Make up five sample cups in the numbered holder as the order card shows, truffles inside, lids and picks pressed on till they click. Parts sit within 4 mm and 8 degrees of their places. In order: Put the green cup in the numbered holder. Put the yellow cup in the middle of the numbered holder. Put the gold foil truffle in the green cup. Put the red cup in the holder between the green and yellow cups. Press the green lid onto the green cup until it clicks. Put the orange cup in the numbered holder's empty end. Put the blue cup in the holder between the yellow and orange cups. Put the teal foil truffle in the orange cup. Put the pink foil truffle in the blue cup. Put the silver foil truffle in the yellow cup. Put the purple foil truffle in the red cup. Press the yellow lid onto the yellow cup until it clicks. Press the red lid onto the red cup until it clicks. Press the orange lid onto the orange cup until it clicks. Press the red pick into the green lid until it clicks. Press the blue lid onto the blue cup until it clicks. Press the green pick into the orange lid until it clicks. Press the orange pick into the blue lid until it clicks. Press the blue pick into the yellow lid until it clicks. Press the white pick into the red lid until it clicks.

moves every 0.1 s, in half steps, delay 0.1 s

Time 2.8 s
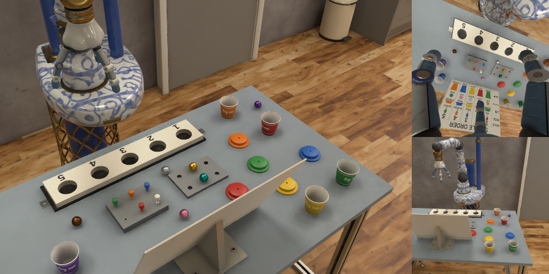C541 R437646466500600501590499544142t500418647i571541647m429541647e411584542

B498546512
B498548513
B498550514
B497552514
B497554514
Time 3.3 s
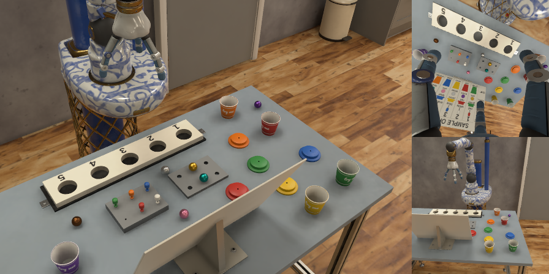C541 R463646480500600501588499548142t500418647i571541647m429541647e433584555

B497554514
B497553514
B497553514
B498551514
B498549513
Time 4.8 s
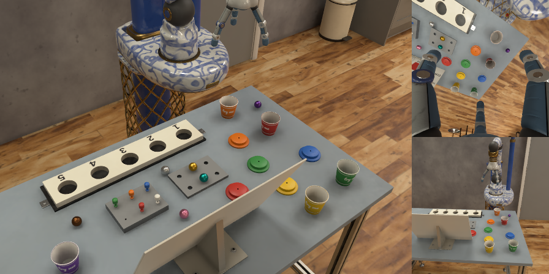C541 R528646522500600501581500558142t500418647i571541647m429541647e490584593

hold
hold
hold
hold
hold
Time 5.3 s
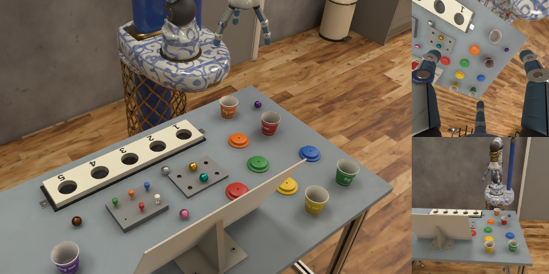C541 R529646523500600501581499558142t500418647i571541647m429541647e491584594

R518494489498502498500t500503500i498499500m502499500
R541488475496506496500t500508500i493496500m507496500
R565488458494508492500t500512500i490494500m510494500
R579490448494510490500t500511500i491495500m509495500
R590494444492512488500t500508500i491495500m509495500
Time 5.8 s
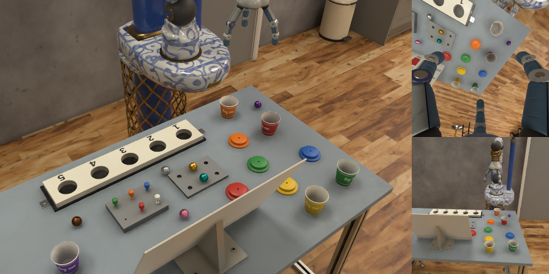C541 R537644518503600498583498555132t500426647i564537647m436537647e495586589

R592500443490514488500t500506500i491495500m509495500
R590512444490512488500t500505500i491495500m509495500
R588528444492512488500t500505500i491495500m509495500
R583546448492510488500t500506500i497498500m503498500
R577560452490510488500t500507500i497498500m503498500
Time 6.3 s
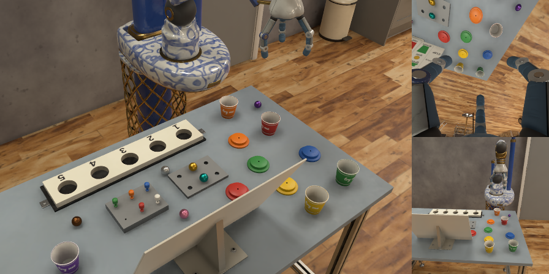C541 R560646503511599491589494546104t500437647i551529647m449529647e509592576

R571568456490510488500t500501500i495497500m505497500
R569574458492510490500t500511500i480488498m520488498
R567578458494510490500t500501500i499500500m501500500
R565580458492508490500t500506499i497498499m503498499
R561580460492508490500t500498499i510506500m490506500
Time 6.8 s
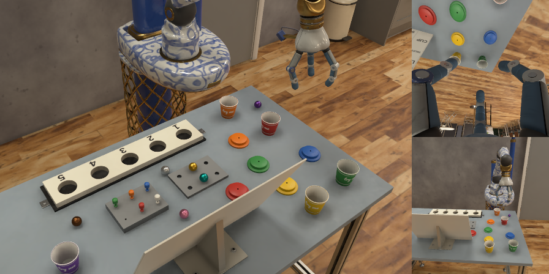C541 R580664491518597484592489539077t500447647i538522646m462522647e520602566

R561582464492508492500
R561584462492508492500t500498500
R559586464494508490500
R557588464494508490500
R555588464492508492500
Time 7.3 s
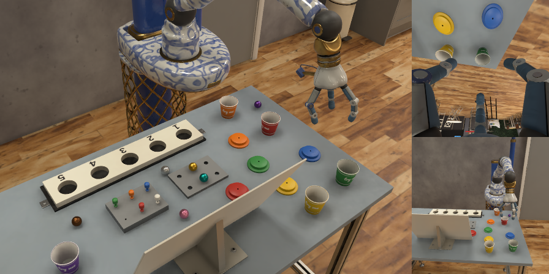C541 R596686480523595478593485533093t500446646i547527647m453527647e531616557

R555588466492508492500
R553584467494508492500
R543570473494506492500
R533552479496504494500
R516526488
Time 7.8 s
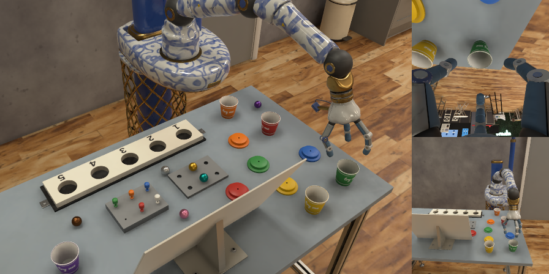C541 R609708471527592472594481527093t500446646i547527646m453527647e540636550

R506510496
hold
hold
hold
hold
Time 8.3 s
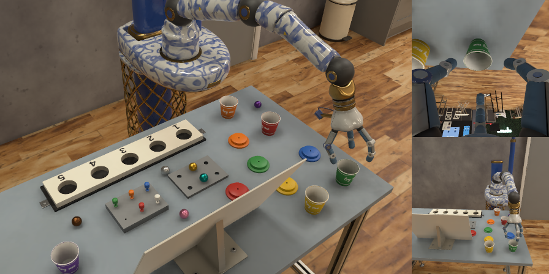C541 R612711470528592471594480527093t500446646i547527646m453527647e542641548

R496532492t500506500i495497500m505497500
R496562486t500512500i490494500m510494500
R498570490t500512500i490494500m510494500
R498556498t500512500i490494500m510494500
R498538500t500512500i490494500m510494500
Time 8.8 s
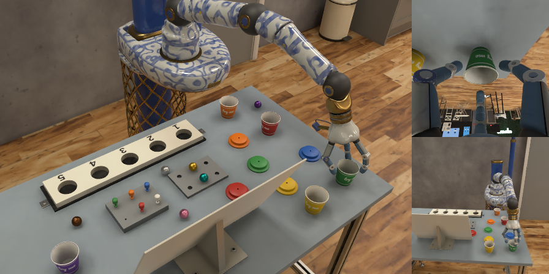C541 R611723468528592471594480527072t500457647i539522647m461522647e542647546

R500526498t500511500i490494500m510494500
R500512498t500502500i498499500m503499500
Rt500504498i494497498m506497498
Rt500507498i490494497m509495497
Rt500508498i489494497m510494497
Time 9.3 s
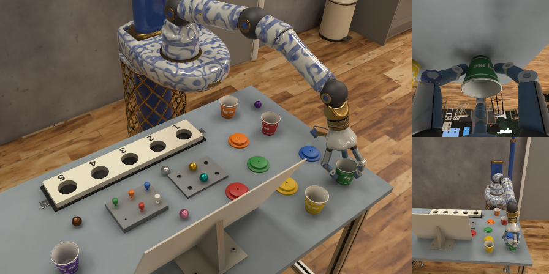C541 R611727468528592471594480527051t500467646i530517646m471517646e543650546

Rt500508498i490494497m509494497
hold
R498496502t500507498i492495498m508496498
R492478504t500506499i493496499m507497499
R480460507500502500500t500505499i494496499m506497499e496448516
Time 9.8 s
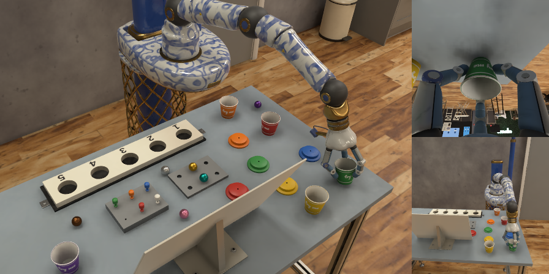C541 R611727468528592471594480527048t500469646i528516646m472516645e542649546

R450456517502502502500t500504499i495497498m505497499
R417464528504502504500t500503499i495497498m504497499
R397474535504502504500m504498499
R391482537506502504500t500503499i496498499
R393488537506504506500m504498499
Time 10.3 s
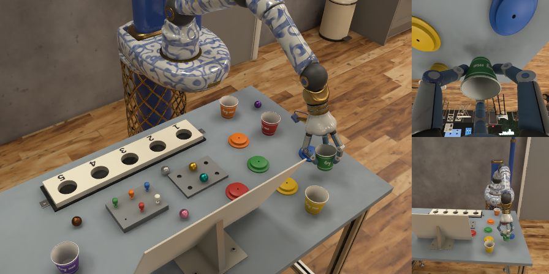C541 R592718474526592472595480524048t500469646i528516646m472516646e535627551

R391492537506504506500
R391492537506502506500t500503499m503498499
R391492537506502506500
R391494535506502506500
R391494535506504506500
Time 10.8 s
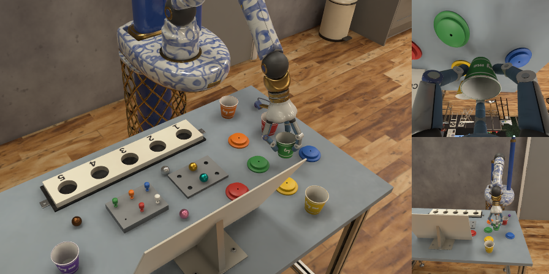C541 R564716484522594474596483521049t500469646i528516646m472516646e520609556

R391498535508504506500
R389502537
R391504535506502504500e452472517
R391504535506502506500
R393506535506504506500
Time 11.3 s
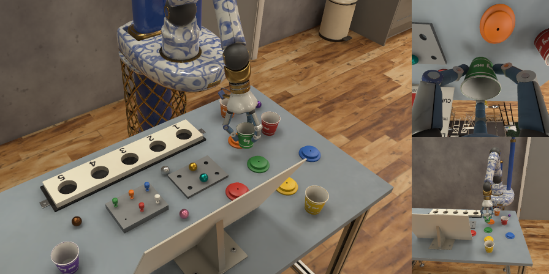C541 R535716494519596478597485518049t500469646i528516646m472516646e505599561

R391506535506504504500
R391506535506502504500
R391504535506502506500
R393504535506504506500
R395506533506504504500
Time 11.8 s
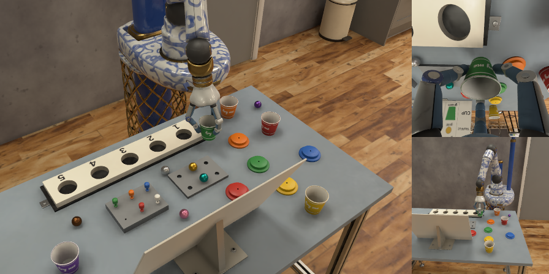C541 R507717504514597481598488515049t500468646i528516646m472516646e492593565

R413504528506502504500
R435502520
R466502511
hold
R500500500
